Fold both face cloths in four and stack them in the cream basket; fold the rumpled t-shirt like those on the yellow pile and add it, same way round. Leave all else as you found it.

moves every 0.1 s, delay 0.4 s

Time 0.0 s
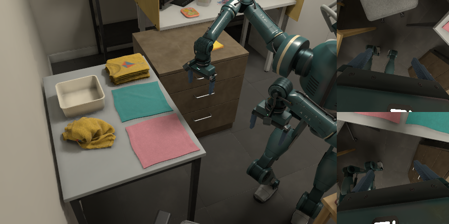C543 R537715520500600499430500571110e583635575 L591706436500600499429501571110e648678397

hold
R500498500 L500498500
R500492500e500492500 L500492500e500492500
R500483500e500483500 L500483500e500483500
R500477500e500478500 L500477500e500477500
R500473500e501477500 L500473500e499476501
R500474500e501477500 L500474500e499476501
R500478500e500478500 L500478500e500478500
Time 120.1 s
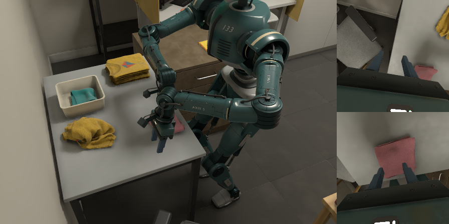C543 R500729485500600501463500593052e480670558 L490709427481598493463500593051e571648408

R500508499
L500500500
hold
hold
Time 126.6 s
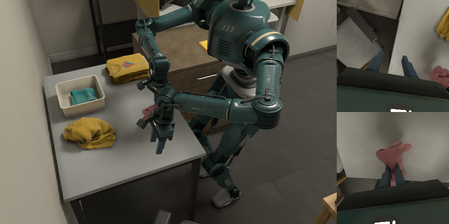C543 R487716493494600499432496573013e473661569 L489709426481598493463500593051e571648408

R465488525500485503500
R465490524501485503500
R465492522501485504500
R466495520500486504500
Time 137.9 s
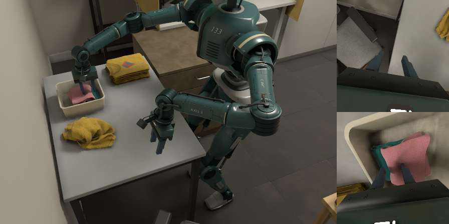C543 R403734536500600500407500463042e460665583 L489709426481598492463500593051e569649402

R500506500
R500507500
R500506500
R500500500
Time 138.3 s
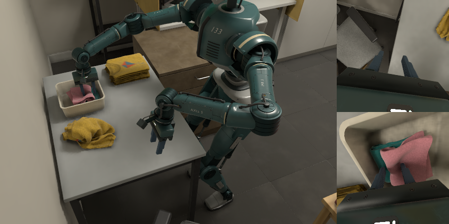C543 R403736536500600500407500463042e461666582 L489709426481598492463500593051e569649402

hold
hold
hold
hold
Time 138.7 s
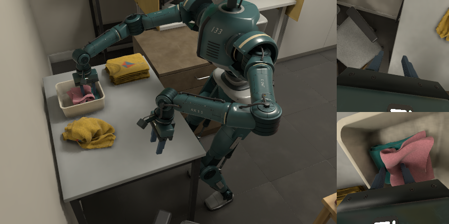C543 R403737536500600500407500463042e461667582 L489709426480598492463500593051e569649402

hold
R499501500501500499494
R498501499501500499488
R498501499
R498502499500500500493
R498501499
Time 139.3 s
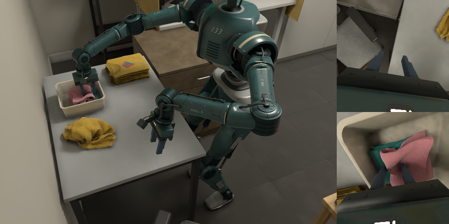C543 R403737536500600500407500463042e461667581 L489709426481598492463500593051e569649402

R498501499500499500494
R497501499
R498502499500500500492
R498502499
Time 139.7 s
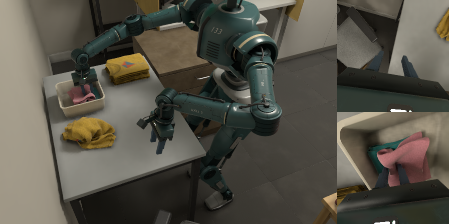C543 R402737536500600500407500463024e461667580 L489709426481598492463500593051e569649402

R497502499
hold
hold
hold
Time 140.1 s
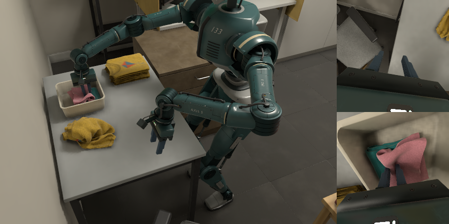C543 R401737535500600500407500462015e461667578 L489709426481598492463500593051e569649402

R500502500500500500490
hold
R500502501500500500494
R500502501500500500494
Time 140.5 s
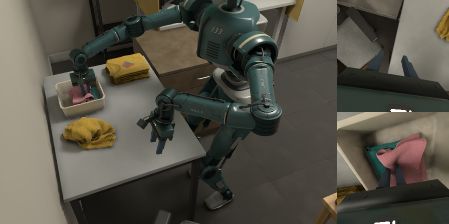C543 R400737535500600500407500462015e461667576 L489709426481598492463500593051e569649402

R500502500500500500494
hold
hold
hold
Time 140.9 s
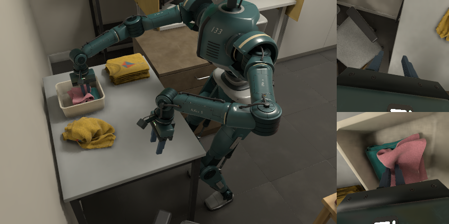C543 R400737535500600500407500462012e461667577 L489709426481598492463500593051e569649402

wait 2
R500500501
R500496501500501501500
R500492501499501503500
R502490501498500504500
R503490502498500504500
R504491502498500504500
R506492503498500504500
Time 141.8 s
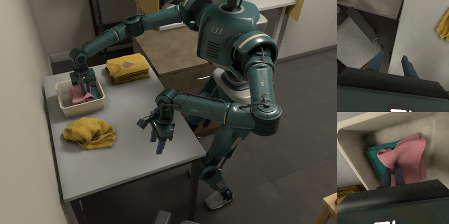C543 R400736535499600500407499463012e461666578 L489709425481598493463500593051e569649402

R509493504498500504500
R509495503499500503500
R507496502499500503500
R504498501
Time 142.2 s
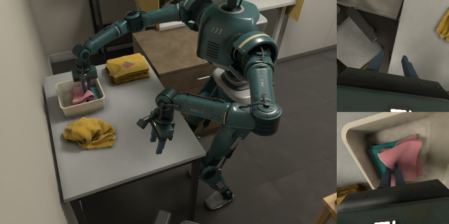C543 R401732536493600497407493463012e460664587 L489709426481598493463500593051e569649402

hold
hold
hold
R501502501500500499500
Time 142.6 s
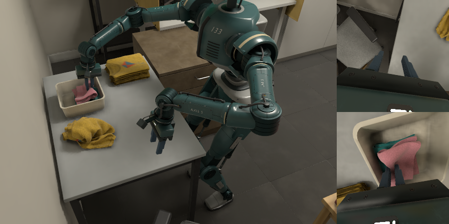C543 R405729537487599495408487463012e461663596 L489709425481598493463500593051e569649402

R502505501501500497500
R503506501502500496500
R504506501502500495500
R503505502502500495500
R501503501502500496514
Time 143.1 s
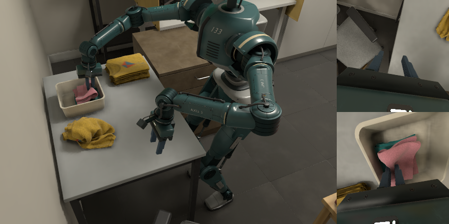C543 R405730537489599496408488463012e461664595 L489709426481598492463500593051e569649402

R500501500501500497500
R500500500501500498509
R500499500501500498500
R500499500500500498504
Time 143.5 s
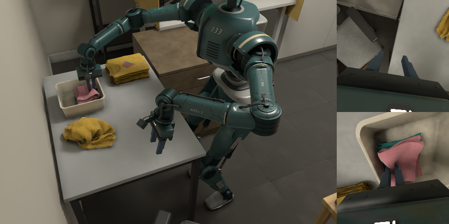C543 R406732538496600498407495463012e460665592 L489709426481598492463500593051e569649402

R499498500
R499496500500501501500
R499490499
R499484500499501502500
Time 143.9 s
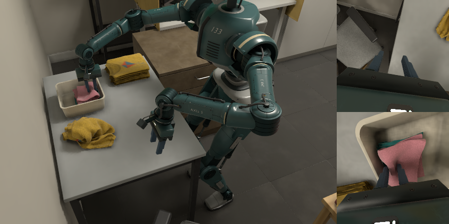C543 R407732538499600500407499463023e460665590 L489709426481598492463500593051e569649402

R499477500499502502500e499486509
R499474500499502502503
R499478499
R499485500500501501500
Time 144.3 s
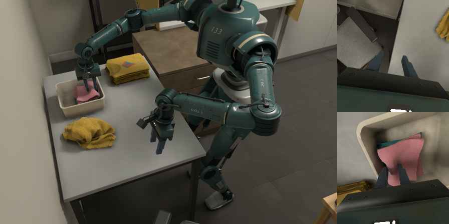C543 R406729538499600499407498464028e460663591 L489709426481598492463500593051e569649402

R500491499
R500497500
hold
hold
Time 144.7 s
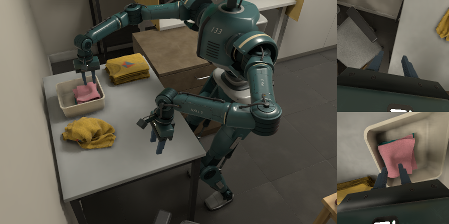C543 R406719538496600498406495466031e460658593 L489709426481598492463500593051e569649402

R503499500 L491500507500501500500
R507497501499500501504 L482501514499502500500
R510495503 L473502520499503501500
R512495505499500501504 L467503524499503501500
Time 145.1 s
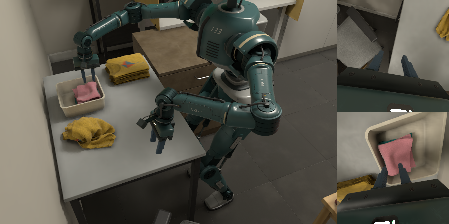C543 R406718538495600498406495466031e460658594 L489709426481598492463500593051e569649402

R514494504499500502500 L465504525499503501500
R515495505 L465505524499504501497
R516495505500500501500 L466506522498504501497e464501515
R517495506500499502506 L467508521498504501500e466501517
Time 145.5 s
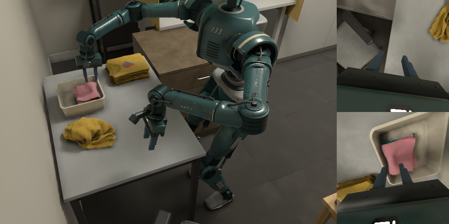C543 R410716539494600497406493466038e460657599 L479710433480598492467501594051e556649404

R517496506499499502500 L468509520499503501500e470503517
R517496507499500501500 L470510519499504501500e472504518
R518496507499500501503 L471510517499504501500
R518496507499500501504 L471510516499504501500
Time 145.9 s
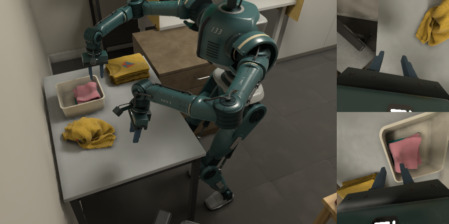C543 R416714541490599496407490466044e462656606 L464713443478597491472503596048e540650412

R519497507499500501500 L471512515499503501500
R520498508500500501500 L472514513499503501500
R524498510500500501500e508494519 L471517512499503501500
R526498511499500501500e509495519 L471520512499502501500
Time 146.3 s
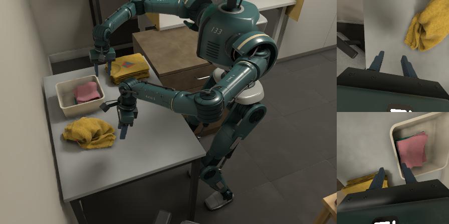C543 R424712544488599495407487466048e465656614 L451717451477597491477504597048e528653420

R524497510499500501500 L474522510499502500500
R522499509 L478523508499502500500
R515499506500500501500 L484523504499502501500
R509499504 L489522501
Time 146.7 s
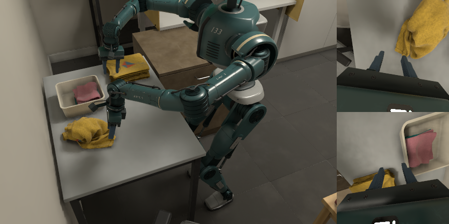C543 R434711547485599494407484466048e468654622 L439725457476597491481505598048e518657431

R505500502 L493521499
R503500501 L495519499
L497515500
L499510500
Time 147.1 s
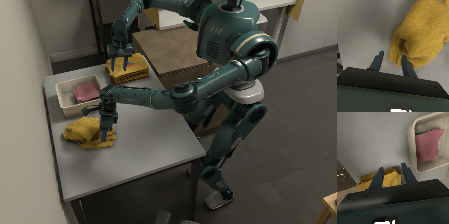C543 R441710550484598494407482466048e471654626 L432734459476597490484506598048e513664440

R500500500 L500505500
hold
hold
hold
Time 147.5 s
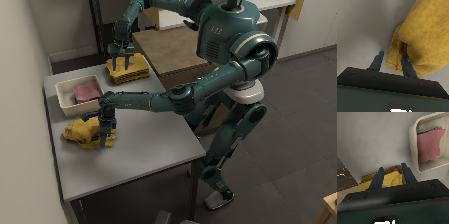C543 R442710551484598494407483466048e471654627 L430741459476597490484506598048e512668444

L506500497500500500493
L511501495501500499492
L508504496
L503508500
hold
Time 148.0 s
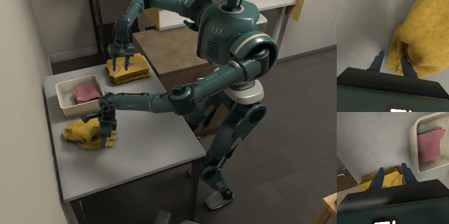C543 R442710551484599494407483466048e471654627 L431741459476596490484506598048e513668442

hold
hold
L500501500
hold
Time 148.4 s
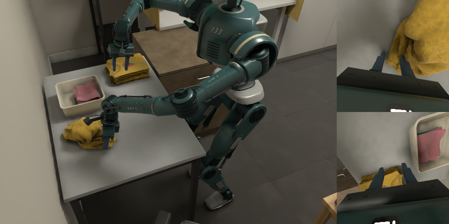C543 R442710551484599494407483466048e471654627 L433744458477597491484505599040e514669441

L500502500
L499503500
L499504500
L499504500
hold
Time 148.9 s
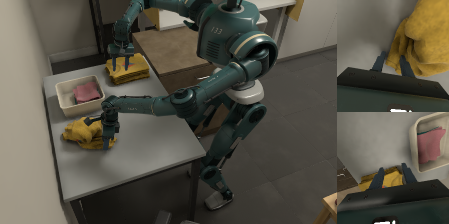C543 R442710551484599494407483466048e471654627 L433744458477597491484505598040e514669441

L500503500499500500494
hold
hold
L501503498500500500497
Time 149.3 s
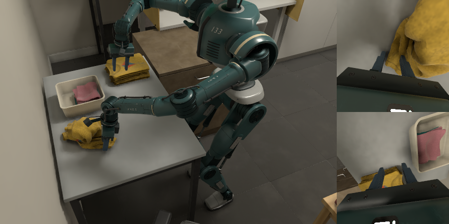C543 R442710551484598494407483466048e471654627 L433745458476597491484505599040e514669442

hold
hold
L500503499499500499495
L500504499
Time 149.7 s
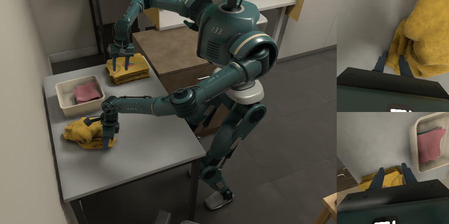C543 R442710551484598494407483466048e471654627 L433745458476597491484505599031e514669441

hold
hold
L501503499499500500494
L501504499
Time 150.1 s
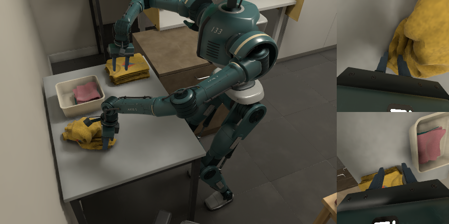C543 R442710551484598494407483466048e471654627 L432745458476597491484505599026e514670441

hold
hold
L501503498500500499493
L501504498
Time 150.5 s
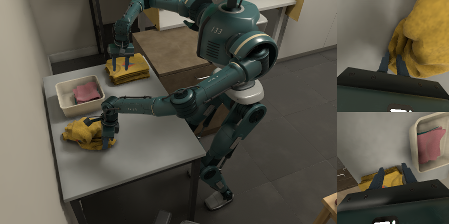C543 R442710551484598494407483466048e471654627 L432745458476597491484505599020e514670441

hold
hold
L501504499499500500495
hold
L501504498499500499497
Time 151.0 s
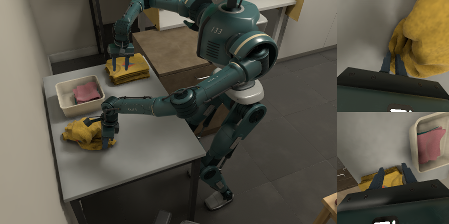C543 R442710551484598494407483466048e471654627 L432745458476597492484505599013e514670441

hold
hold
hold
hold
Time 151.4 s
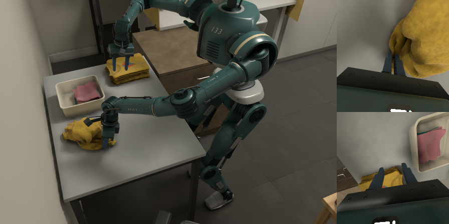C543 R442710551484598494407483466048e471654627 L432745458475597491484505599004e514670441

L501504499499500500490
hold
hold
L501504498500500499500
hold
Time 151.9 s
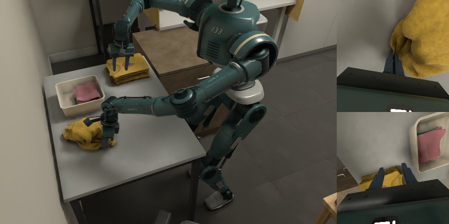C543 R442710551484598494407483466048e471654627 L432745458476597491484505599003e514670442

hold
hold
hold
hold
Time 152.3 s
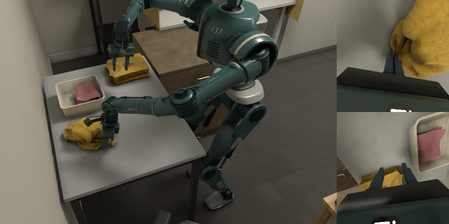C543 R442710551484598494407483466048e471654627 L432745458476597491484505599003e514670441

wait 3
L501496499499501500500
L502491499498503500500
L503483500497504501500
L504477500497505501500
L503473500497505501500
L504472501497506501500
L504472502497506501500
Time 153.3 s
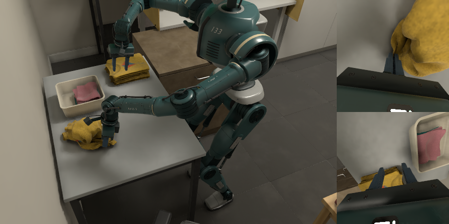C543 R442710550484599494407483466048e471654627 L433742458475596490487507599003e515668439

L505472500498505501500e505481489
L505472501498505501500
L506471501497506502500
L506471502496507502500
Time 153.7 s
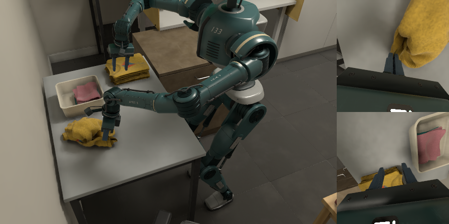C543 R442710551484599494407483466048e471654627 L435731458472595488495511599003e517661434

L506470501494509502500
L507470501493510502500
L508470501493509503500
L509469501493510503500
